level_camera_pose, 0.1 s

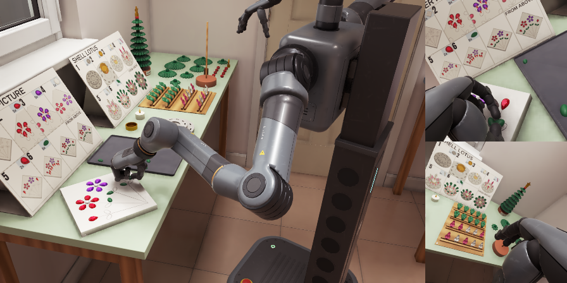R 170 359 1471, 0 100 -1, -83 0 55, 96, tips 17 -13 122, 29 106 123, 6 107 125, -18 107 121. L -229 662 904, -1 99 14, 100 2 -6, 0, tips 17 -34 108, 25 -55 109, 6 -44 70, -13 -41 62. Camera 1455, 1 50 86, 100 -3 0
R542590618500600499417500555096t500500500i500500500m500500500r500500500 L443666476499599514600502494000t500500500i500500500m500500500r500500500

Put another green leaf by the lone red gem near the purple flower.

L443666475499599514600502495000t500497499i500501499m500500501r500499500
